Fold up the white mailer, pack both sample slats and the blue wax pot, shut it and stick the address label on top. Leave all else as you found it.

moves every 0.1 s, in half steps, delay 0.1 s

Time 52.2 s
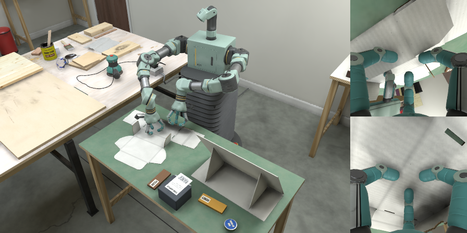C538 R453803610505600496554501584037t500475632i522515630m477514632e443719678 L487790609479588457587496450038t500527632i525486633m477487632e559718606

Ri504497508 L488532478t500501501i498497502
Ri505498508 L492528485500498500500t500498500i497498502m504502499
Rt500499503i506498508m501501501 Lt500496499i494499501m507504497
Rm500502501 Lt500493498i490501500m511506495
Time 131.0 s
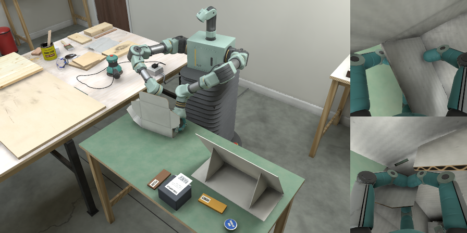C538 R445800625478595477598521494000t500492628i505501627m489499638e428713694 L485796602477588459412499548041t500535631i521486631m480485630e554705610

L514532498500502488500
L514532498
L514534498498502487500
L514534498
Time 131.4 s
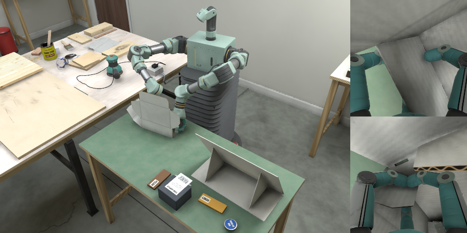C538 R445800625478595477598521494000t500492628i505501627m489499638e428713694 L485797602479589459413502549042t500536631i521485631m480485630e553705611

L516534499498502489500
hold
L517532497493500491500
L517534497481502493500
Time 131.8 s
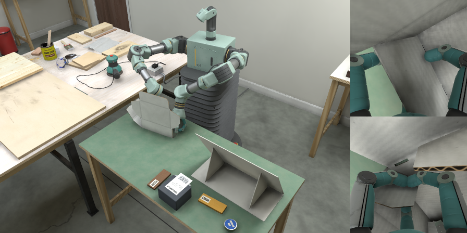C538 R445800625478595477598521494000t500492628i505501627m489499638e428713694 L485798603479589459414503550043t500536630i521484631m480484630e552705611

L519536497467502492500
L519538497466502488500
L521540495472500483500
L523544494479498478500t500489501i498506498m500503500
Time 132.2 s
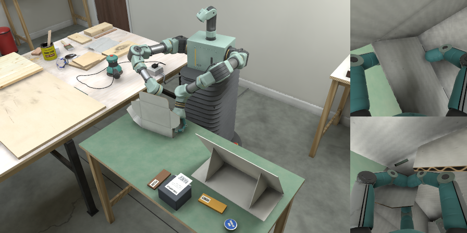C538 R445800625478595477598521494000t500492628i505501627m489499638e428713694 L485798602478583448415509551044t500538630i521483632m480485630e548704613

L526548492480496474500i497507497m501503499
L528550493478494474500
L528552493478494474500t500487501i497507496m503503498
L528554493480492474500
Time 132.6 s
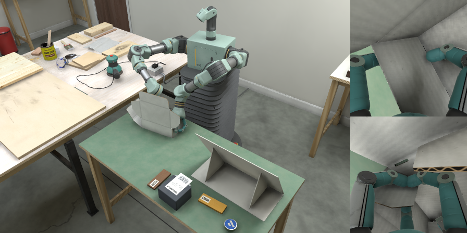C538 R445800625478595477598521494000t500492628i505501627m489499638e428713694 L485798602481580444417517553043t500539628i519483632m479487630e545703616

Lt500485501i496508496m504503498
hold
Lt500483501i496509495m505503498
L529556495
Lt500482501i494509495m505503498
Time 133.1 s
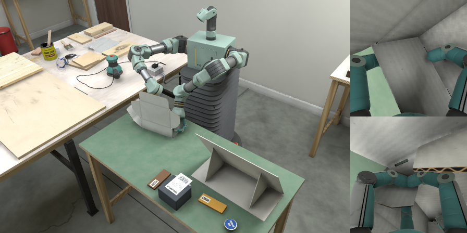C538 R445800625478595477598521494000t500492628i505501627m489499638e428713694 L485798601482579442418520553041t500540628i518484631m482489629e543703617

Li494510494m505504497
hold
Lt500480500i493510493m506505496
hold
R497518504 L525548496489490484500t500479499i492511492m507505495
R497520504 L521538497495490491500i491511492m508506495
R497522504 L518526499500490500500t500489500i496506496m504503497
R499524506 L514514500503490505500t500500499i501500500m499501500
R499526506 L510502502505492509500t500501500m498501500
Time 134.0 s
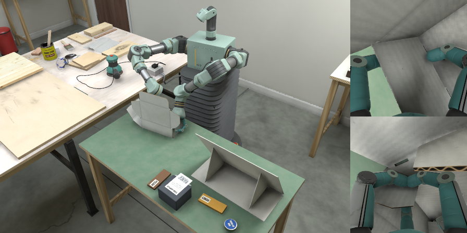C538 R445800625478595477598521494000t500492627i505501627m489499638e428713693 L485798602480581444417516553039t500539629i516484630m484488629e545703615

L508490503504494513500
L503478507503498517500t500499502i502499501m498500500
L501472506503500517500t500499502i503498501m497499500e524486492
L499474506502500514500t500503510i514494510m487493510e521484494
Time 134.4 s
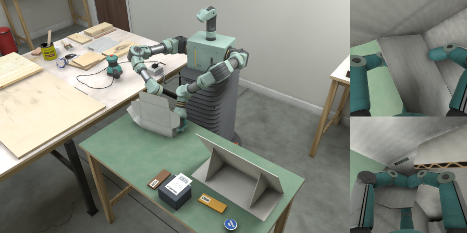C538 R445800624478595477598521494000t500492627i505502627m489499637e428713694 L486797602476581447414507550042t500543629i517484631m482488629e550704613

L499482504t500503514i514495509m483491512e511490498
L501488504497500506500t500498512i512497508m484492511e504498499
L502488502495500503500t500491505i506500502m493497504
L502490502495500503500t500488500i503501501m499500501
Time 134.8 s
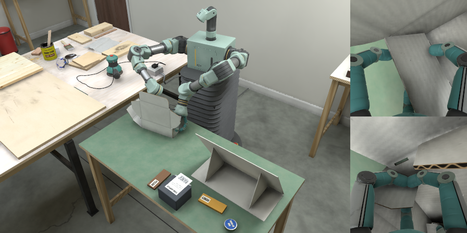C538 R445800624478595477598521494000t500492627i505502627m489499637e428713694 L486793603470580448414501550064t500545642i530479640m467480640e553701612

L502490502495500503500t500490498
L503492507495500503500t500493497
L506494513495500505500i501500500
L511498520493500505500t500498498
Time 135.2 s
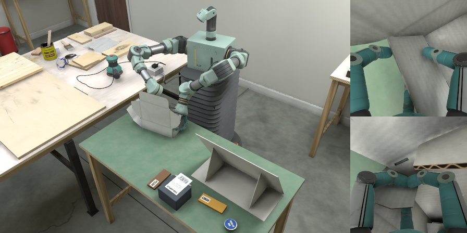C538 R445800624478595477598521494000t500492627i505502627m489499637e428713694 L486792603468578446414500550059t500535643i533480641m466480641e553700612

L514502525491500503500t500501499
L516504527489500502500t500503500
L516504527487500502500t500503501
L514506525485500506500t500503502e464500520
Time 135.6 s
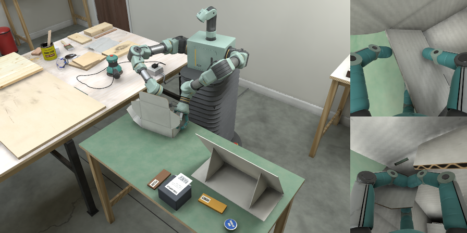C538 R445800624478595477598521494000t500492627i505502627m489499637e428713694 L488792607467574442414500551060t500535641i534480641m466480641e551700613

L508512524481500507500t500503502e428480551
L508512515478500508500e395456590
Lt500501501e411456584
Lt500501501
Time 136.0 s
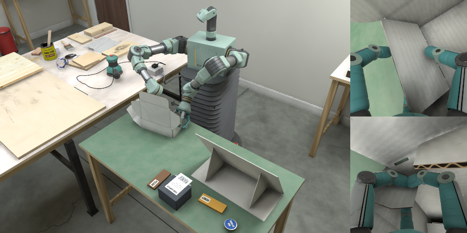C538 R445800624478595477597521494000t500492627i505502627m489499637e428713694 L490793611464567435414502550062t500539643i534480641m466480641e540697621

hold
hold
hold
hold
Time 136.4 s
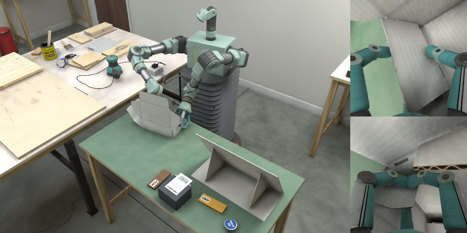C538 R445800624478595477598521494000t500492627i505502627m489499637e428713694 L490793611463564433414503550063t500541644i534480641m466480641e534693627

L500500500
Lt500500501
L502502498
hold
Lt500501500
hold
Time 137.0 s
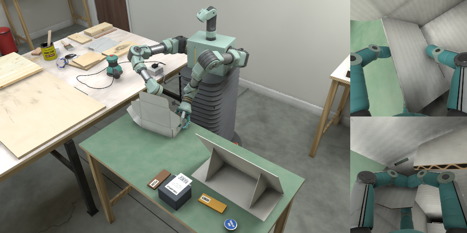C538 R445800624478595477598521494000t500492627i505502627m489499637e428713694 L490794611463564433414503550064t500541645i534480641m466480641e534693627

hold
L497500495
L493500491
L492500486
L492500485498500500500
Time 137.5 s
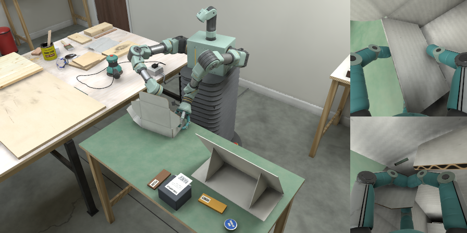C538 R445800624478595477598521494000t500492627i505502627m489499637e428713694 L490794610463564433414503550065t500542645i534480641m466480641e535694627

Lt500499500
hold
hold
hold
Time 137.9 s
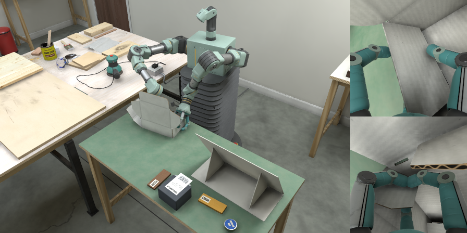C538 R445800624478595477598521494000t500492627i505502627m489499637e428713694 L489794608463564432414503550065t500543645i534480641m466480641e535694626

L500500498t500499500i496503494m504503494e508508489
L500502498502500498500t500500501e515510482
L503502496t500500501i496503494m504502494e518514479
L503502496503500496500t500501500i496502496m504502495e518512481
L505502497503500496500i496502498m504502497
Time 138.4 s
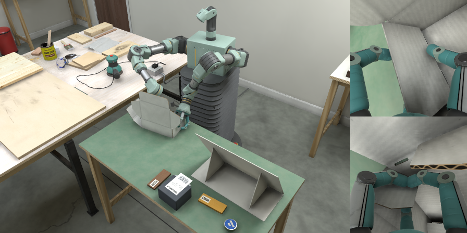C538 R445800624478595477598521494000t500492627i505502627m489499637e428713694 L489794608463564433414503550059t500543646i530483636m470483636e537695624

L505504497503500496500i496502499m504502498
L505504497503500496500t500502501i496502500m504502500
L503504496503500496500t500515501i495503500m505503500
L502502498503500496500t500517501i495503500
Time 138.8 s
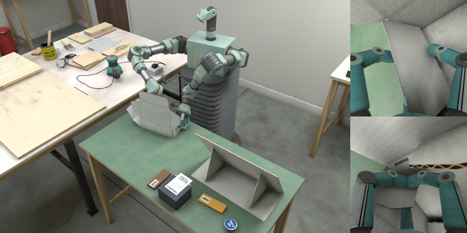C538 R445800624478595477598521494000t500492627i505502627m489499637e428713694 L489794608465566434414504550053t500545646i525485633m475485633e539696623

L502502498t500517500i495503500m505503500
L502502498502500498500t500511500i495503500m505503500
L503502496502500498500t500508500i495503500
Lt500507500i495503500m505503500
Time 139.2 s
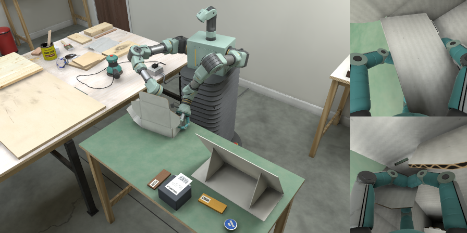C538 R445800624478595477598521494000t500492627i505502627m489499637e428713694 L490795607466568435414505550058t500565647i520489633m480488633e539696622

Lt500505500i495503500m505503500
Lt500504500i495503500
Li495503499m505503499
Lt500502500i495503499m505503500
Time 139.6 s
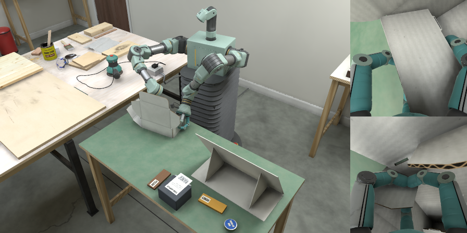C538 R445800624478595477598521494000t500492627i505502627m489499637e428713694 L490795607467569436414505550055t500572647i515491633m485491633e540696622

Lt500502500i495504499
Li495504499m500500499
Lt500502500i495504499m499500499
Lt500502500i495504499
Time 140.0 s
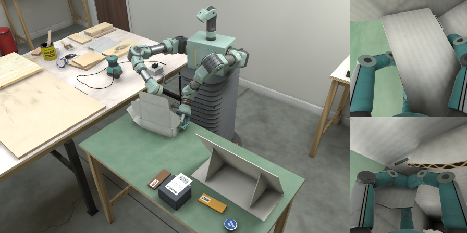C538 R445800624478595477598521494000t500492627i505502627m489499637e428713694 L490795607467569436414505550051t500576646i510493634m489493633e540696622

Li495504499
Li499502498
Lt500487504i490507491m509505494
Lt500472505i482512481m518510485
Lt500462503i477516474m523513478
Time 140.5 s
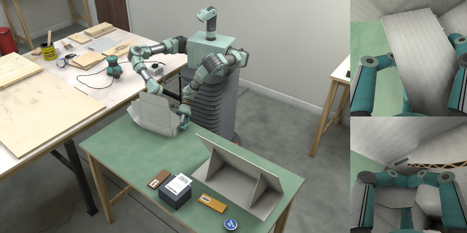C538 R445800624478595477598521494000t500492627i505502627m489499637e428713694 L490795607466569436414505550050t500576647i507494633m489494632e540696622

Lt500471500i480514477m519512480
Lt500478499i480513479
Lt500481499m519510482
hold
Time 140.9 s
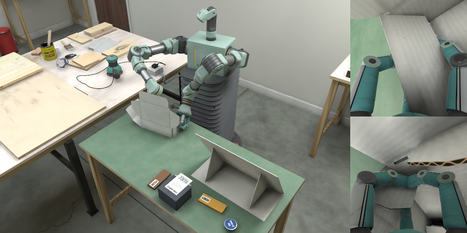C538 R445800624478595477598521494001t500492627i505502627m488498637e428713694 L491796607468569436414506550029t500555650i504497630m493497629e540696622

Lt500482499
hold
L500498502500500500500
hold
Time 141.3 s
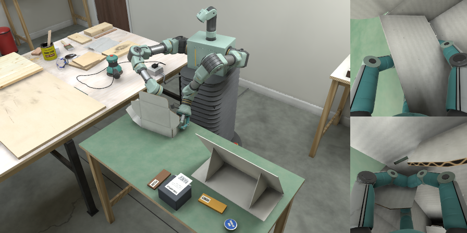C538 R445800624478595477598521494001t500492627i505502627m488498637e428713694 L491796607468569436414507550028t500554650i504497630m493497629e540696622

hold
hold
L500498500500500500500
hold
hold
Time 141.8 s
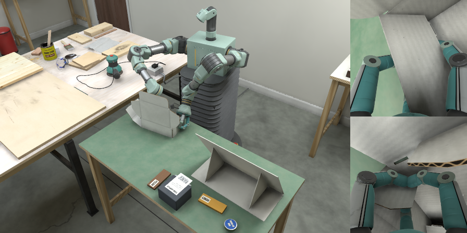C538 R445800624478595477598521494001t500492627i505502627m488498637e428713694 L491796607470570435414509550027t500553650i505498630m493499629e539695622

Rt500512492i485492485 Li480511480m518508482
Rt500511492i486493485
Rt500512493i485493486m535489465 L498496502501500506500t500492500i490506491m509504492
Rt500511493i485494486 L495494505500500510500t500499500i501500500m499500500
Rt500512493i485493486 L493494505502500511500t500501501i503499500m497499500
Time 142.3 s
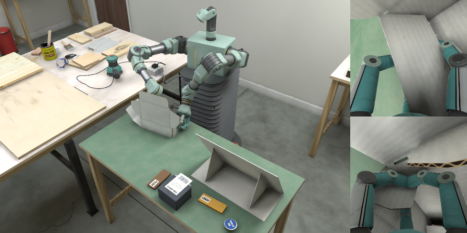C538 R445800624478595477598521494001t500492627i505502627m488498636e428713694 L491796607470570435414510550027t500553650i505499630m493499629e539695623

L493494505501502508500t500501501i504500500m496500500
hold
Lt500500501i503502500m498501500
L497498504t500505500i505501500m496500500
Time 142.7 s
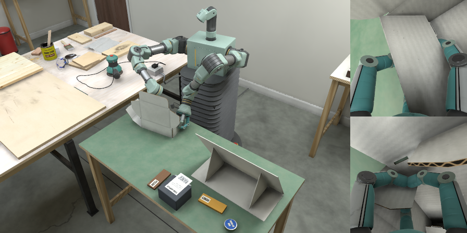C538 R445800624478595477598521494001t500492627i505502627m488498636e428713694 L491796607467569436414506550034t500557651i506495630m491496630e540696622

Lt500505500i505501500m496500500
L499498506t500505500
Lt500517497i503500502m498497502
Lt500513498i498502500m503500500
